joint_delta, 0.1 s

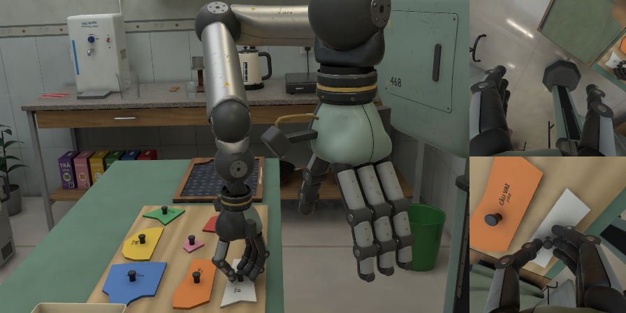R joints 97 18 -125 108 -57 -3 -20, 445 -85 33, 0 0 -100, -96 -29 0, 16, tips 0 -18 145, 23 15 147, 0 16 147, -23 15 147. L joints 147 53 -131 126 -78 29 -108, 422 298 315, 0 0 -100, 14 -99 0, 126, tips 0 76 145, 23 -74 147, 0 -74 147, -23 -74 147. Torso joints 739. Base. Camera 650 734 570, -23 -92 -33, -97 26 -4

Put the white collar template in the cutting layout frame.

R500500500500500500500484t500506499i500496499m500496499r500496499 B500500500
